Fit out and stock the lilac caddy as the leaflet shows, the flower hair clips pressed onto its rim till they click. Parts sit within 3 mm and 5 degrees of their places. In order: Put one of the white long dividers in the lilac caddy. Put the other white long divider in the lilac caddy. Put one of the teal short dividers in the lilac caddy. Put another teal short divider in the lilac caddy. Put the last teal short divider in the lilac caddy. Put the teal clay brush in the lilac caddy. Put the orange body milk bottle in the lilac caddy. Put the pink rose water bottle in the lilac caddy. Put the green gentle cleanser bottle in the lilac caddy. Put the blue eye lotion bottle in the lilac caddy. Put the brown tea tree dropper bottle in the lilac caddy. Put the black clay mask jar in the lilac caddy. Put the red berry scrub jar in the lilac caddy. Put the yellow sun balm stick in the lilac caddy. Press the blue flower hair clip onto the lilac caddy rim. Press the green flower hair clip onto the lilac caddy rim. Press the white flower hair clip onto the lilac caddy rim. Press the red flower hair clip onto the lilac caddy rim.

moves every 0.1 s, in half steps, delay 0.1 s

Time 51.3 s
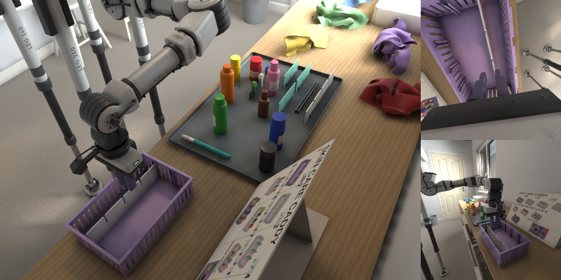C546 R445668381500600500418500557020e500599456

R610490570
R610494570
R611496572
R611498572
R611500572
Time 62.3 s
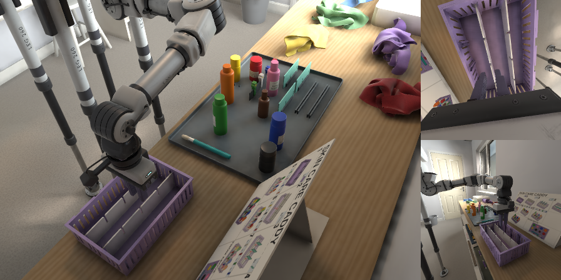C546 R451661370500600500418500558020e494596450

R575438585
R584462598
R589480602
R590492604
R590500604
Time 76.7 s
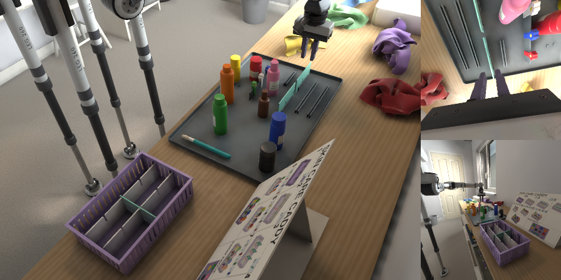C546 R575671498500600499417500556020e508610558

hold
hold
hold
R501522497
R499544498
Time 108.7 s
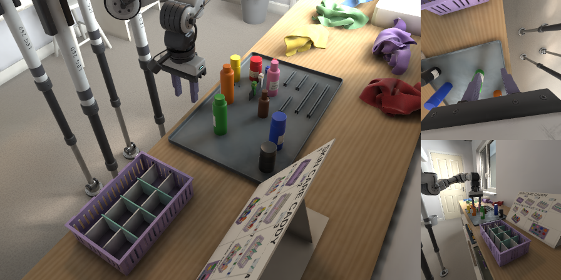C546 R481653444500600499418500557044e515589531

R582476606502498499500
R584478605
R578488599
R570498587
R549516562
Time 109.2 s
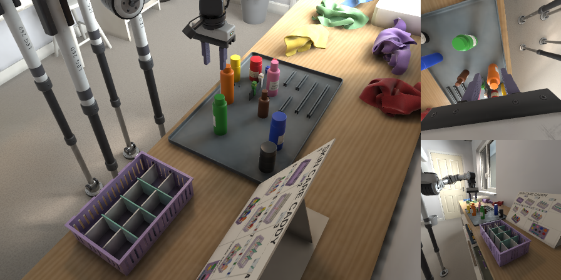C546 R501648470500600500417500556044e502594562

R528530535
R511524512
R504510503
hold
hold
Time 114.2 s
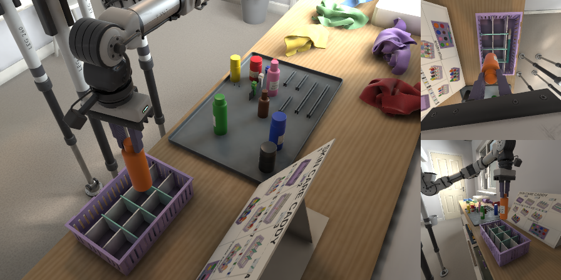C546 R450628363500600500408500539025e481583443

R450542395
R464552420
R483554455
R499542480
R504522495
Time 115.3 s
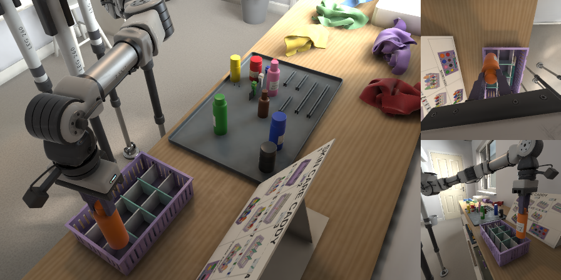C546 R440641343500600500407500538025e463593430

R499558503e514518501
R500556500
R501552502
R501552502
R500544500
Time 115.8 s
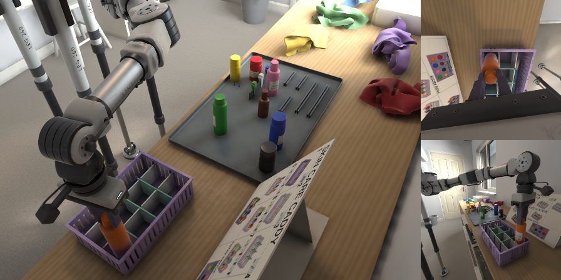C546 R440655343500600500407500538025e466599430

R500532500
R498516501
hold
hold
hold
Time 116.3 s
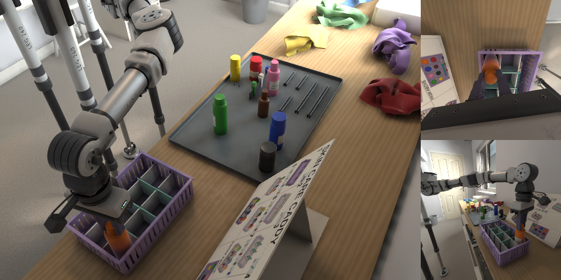C546 R440660343500600500407500537025e466601430

R500504500502500499517
hold
hold
R500504500500500500500
hold
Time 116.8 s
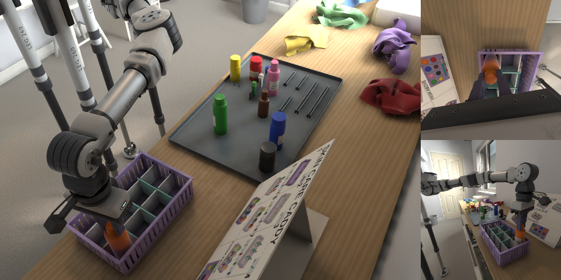C546 R440661343501600500407500537034e466601429

hold
hold
hold
R500488500
R501466502
R510450515
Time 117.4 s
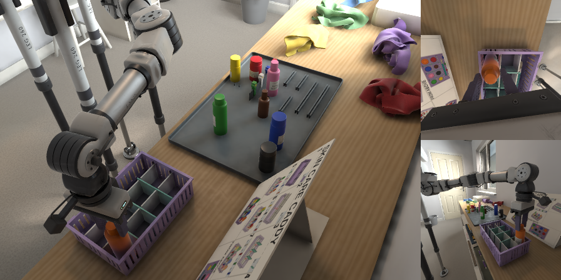C546 R440658343501600500407501537042e466600429

R528448535
R549458562
R567470587
R577482602
R580490607
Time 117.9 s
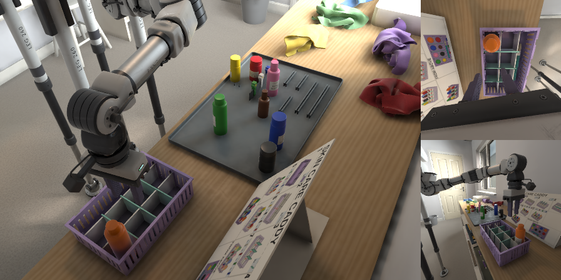C546 R453648360501600499407501537042e486591444

R580496607
R581498609
R581500609503502501500
R581500609
R582502606
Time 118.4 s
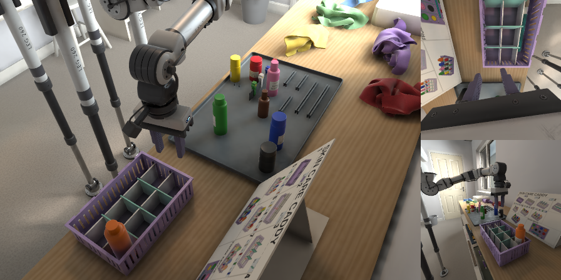C546 R473647388501600500408501538042e507586472

R583500608501500502500
R583500608
R581500609501502502500
R580500607
R582500606
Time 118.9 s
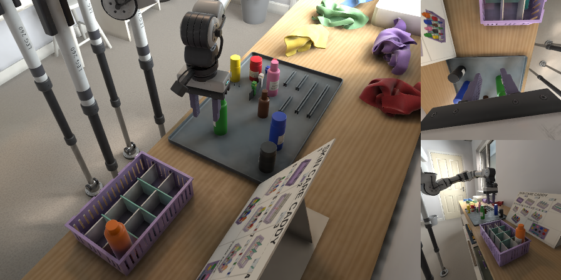C546 R494647416500600499408501539042e516586504

R582500606
R582502606
R582500606
R582500606502502499500
R579500605
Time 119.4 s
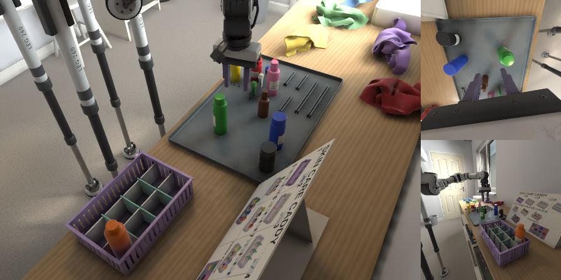C546 R515647444500600499408501540042e514588534

R579500605
R580502607
R582506606
R580510602500502500500
R574518596
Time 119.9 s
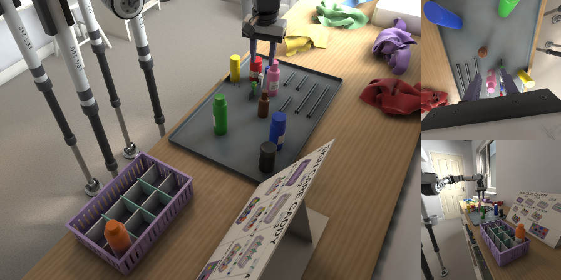C546 R536649472500600499409500541042e505592557

R560528577
R536538546
R516534521
R506518508
hold
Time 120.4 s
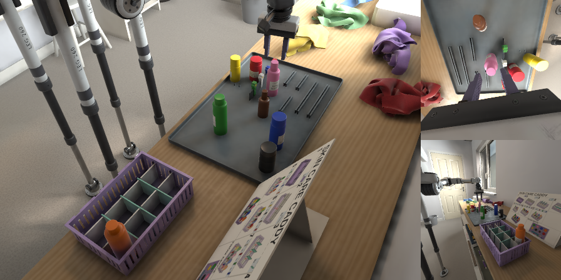C546 R545656483500600500409500541042e502597563

hold
R499500498
hold
hold
R499500498
hold
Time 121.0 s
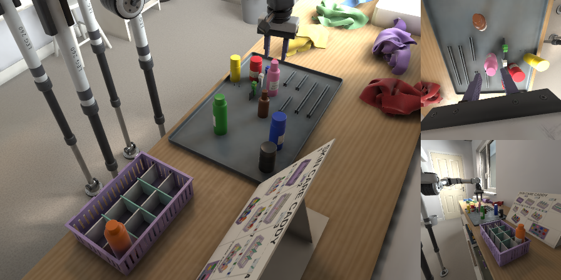C546 R545656483500600500409500541042e502597563

hold
hold
R501516502501500502500
R502530504
R501532502
R498524501
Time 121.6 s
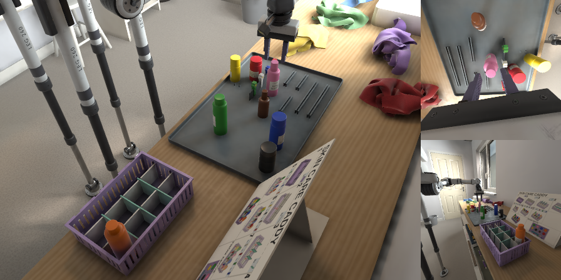C546 R545660483500600500409500541042e503599563

R498526501
R500530500
R500522500
R500508500
R500500500
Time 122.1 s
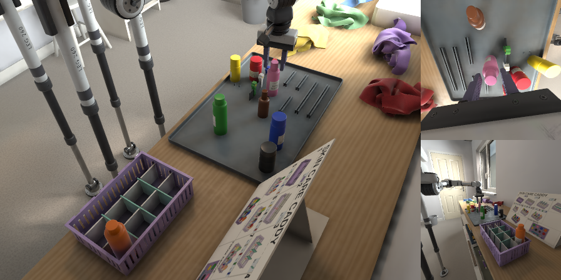C546 R545666483499600500409499541042e503602563

hold
R500500500500500500460
R500500500500500500460
R500500500500500500460
hold
R500500500500500500472
hold
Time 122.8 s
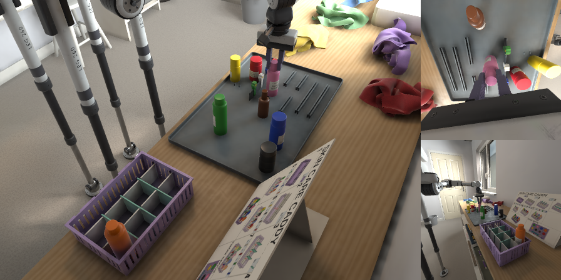C546 R545666483500600500409500541023e503602563

R500498500
R500486500
R500468500
R500434500
R497406495
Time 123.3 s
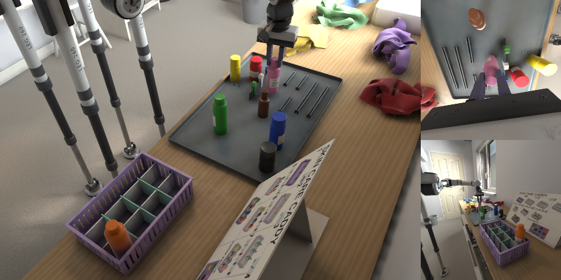C546 R545659483500600500409500541023e503599563

R486384478502508499500
R469382460500518500500
R450398436500538500500
R437420416500558500500
R424448400500572500500
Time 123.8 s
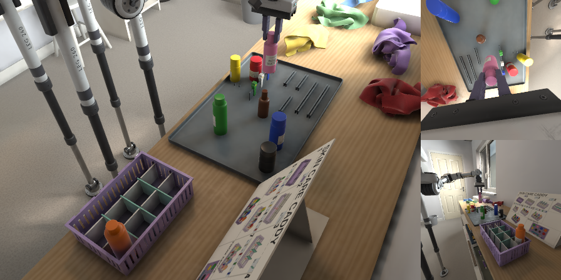C546 R535632471500600500422500563023e505586555

R418468394500578500500
R416484391501580502500
R415492389500582500500
R415498389498582501500
R414498392498580501500
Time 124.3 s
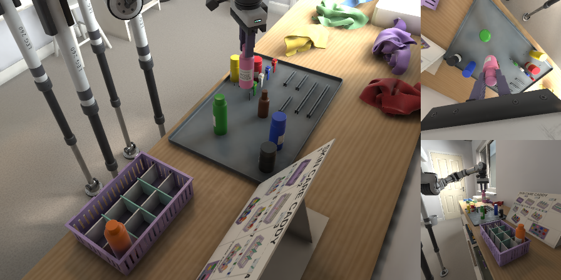C546 R514627442500600500484500599023e514586531

R416496391500580500500
R415496389500580500500
R415498389500580500500
R414498390498580501500
R414496392498582501500
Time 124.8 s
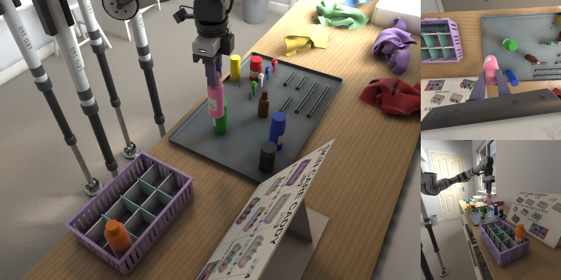C546 R492627413500600501553499585023e516587498

R416496391500582500500
R415500389500580500500
R415504389498580501500
R416514391498576501500
R419528396497568499500
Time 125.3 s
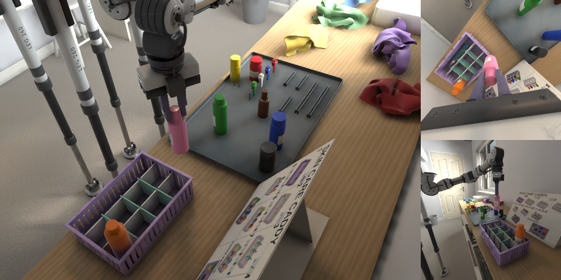C546 R470628385499600501596500528023e504590465

R430552408499550498500
R445572427499530498500
R469574455498514501500
R488562482
R501536497
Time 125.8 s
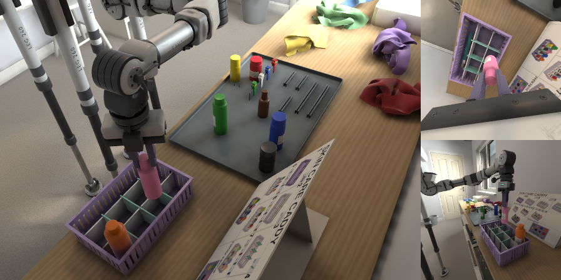C546 R458643369500600501600500502023e494599450

R503514501
hold
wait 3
R501498502
hold
hold
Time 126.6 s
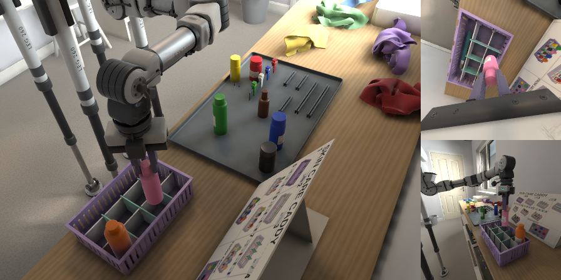C546 R458645369500600500600500502023e495599450

hold
R503522501
R503546501499502498500
R503558501
R502556499
R501556502
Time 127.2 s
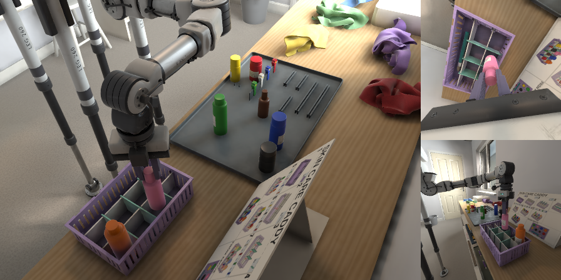C546 R458654369501600500600499501023e496604450

R500554500
R498544501
R498532501
R500516500
hold
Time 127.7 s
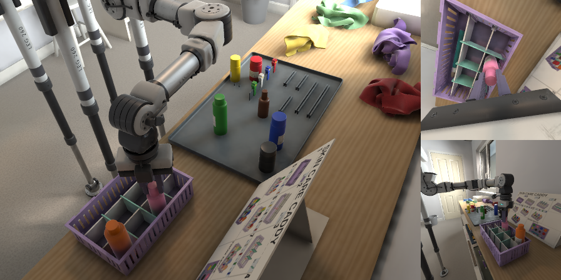C546 R458665369501600500600499501023e497609450

R500504500
hold
R500504500500500500525
hold
hold
hold
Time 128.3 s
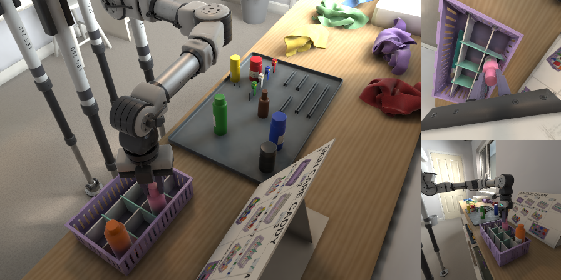C546 R458666369500600500600500501034e497609450

R500502500
hold
R500496500
R500472500
R502446504
R511434521
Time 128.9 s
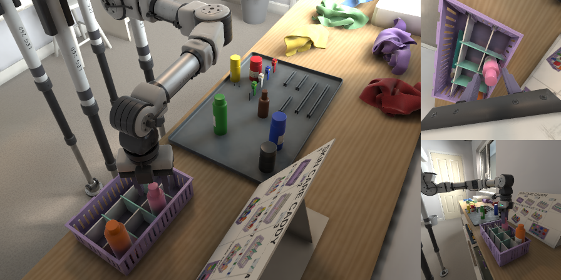C546 R458662369500600500600500501048e497607451

R524438541500498500500
R542454570501492502500
R555470593501490502500
R564482606503488501500
R563488609502488499500
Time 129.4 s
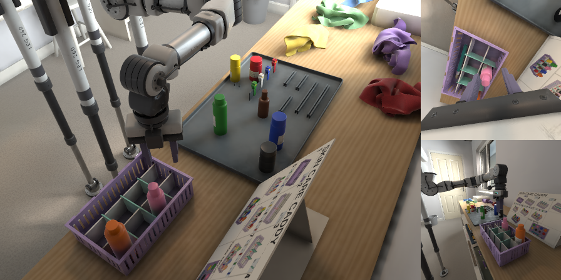C546 R468650385500600500600500506048e509601469

R563490609500486500500
R563490609501486502500
R563492609503486501500
R563494609503488501500
R563496609501488502500
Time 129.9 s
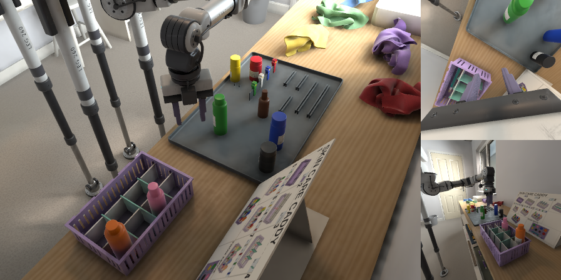C546 R484647414500600500598500518048e519601499

R562498607501488502500
R558506600502490499500
R551516586502492499500
R534528559
R519534531
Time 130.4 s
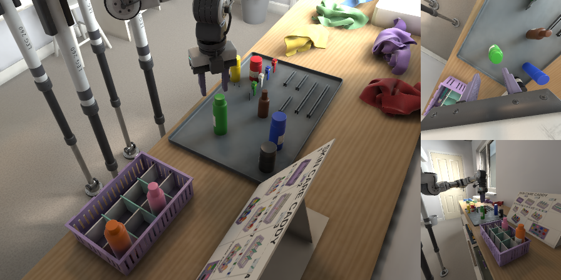C546 R498649439500600500596500527048e519605527

R508526511
hold
hold
hold
R498516501
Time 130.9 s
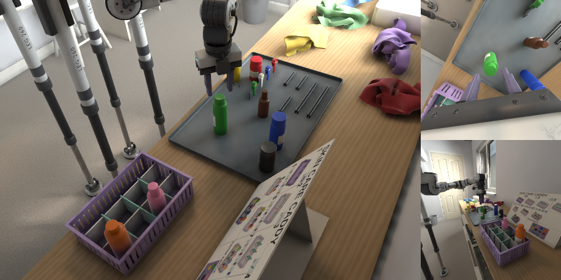C546 R500653441500600500596500527048e519607529

R497528504
R499526503
R498516501
R500520500
R500528500
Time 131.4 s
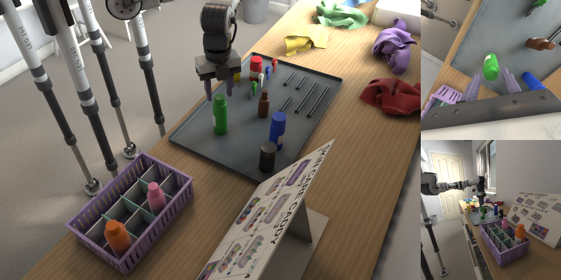C546 R499659442500600500596500527048e519609529

R500522500e501518502
hold
hold
hold
R500500500500498500460
R500500500500498500460
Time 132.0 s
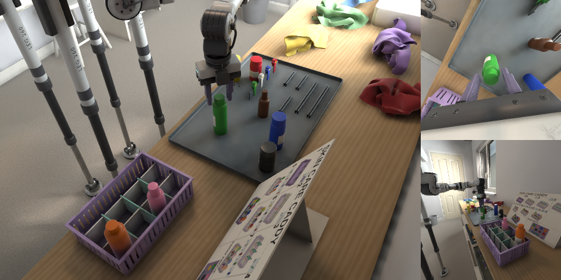C546 R499662442500600500596500527048e519612529

R500500500500500500460
hold
R500500500500500500462
hold
R500494500
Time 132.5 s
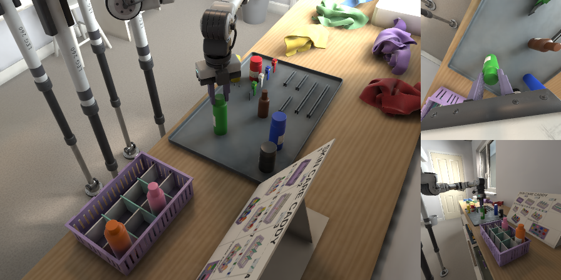C546 R499662442500600500596500528029e519612529

R500480500
R495458491
R486438474500502500500
R472430447500506500500
R457436421500512500500
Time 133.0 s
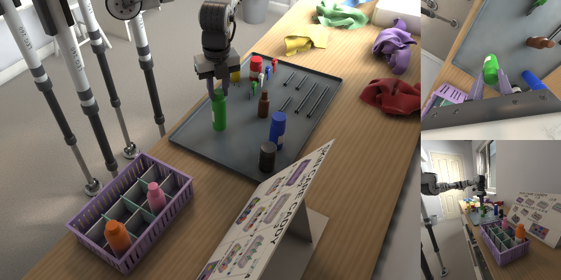C546 R498652438500600500596500527029e520605522

R447448401500516500500
R443458394500518500500
R442466393499518498500
R442472393497518499500
R441476391498518501500
